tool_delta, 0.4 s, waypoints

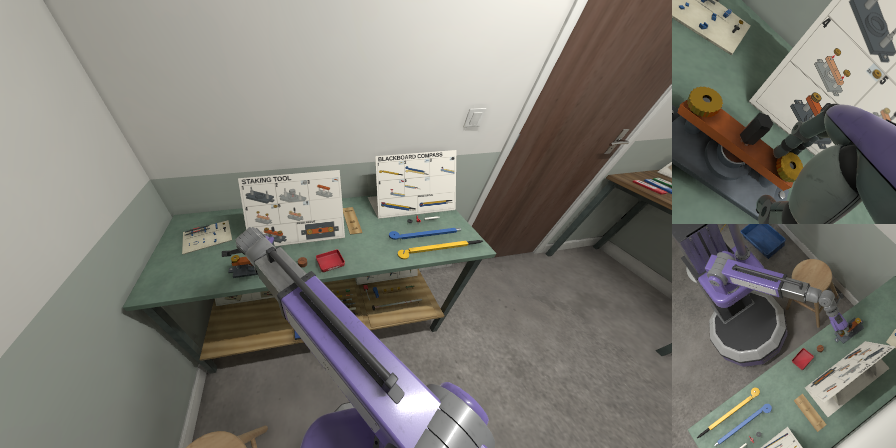R -276 672 576, 0 100 1, -18 -1 98, 46, tips 17 21 122, 25 76 123, 10 88 124, -9 31 78, -18 32 71. Base. Head -10 41. Camera 1544, 0 66 76, 100 0 0

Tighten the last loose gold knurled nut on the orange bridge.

R488517500501500496492t498499500i498497500m496483497r500500499l500501501 B500500500
